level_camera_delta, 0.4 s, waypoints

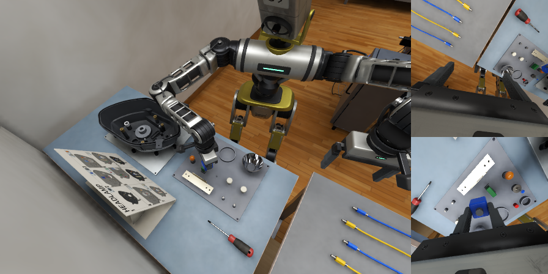R -39 684 349, 0 100 0, -39 0 92, 37. L 340 470 206, 0 100 0, -95 0 32, 110. Base. Camera 836, -5 82 57, 100 7 0

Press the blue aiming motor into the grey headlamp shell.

R388435557500480500463 L500500500 B500500500
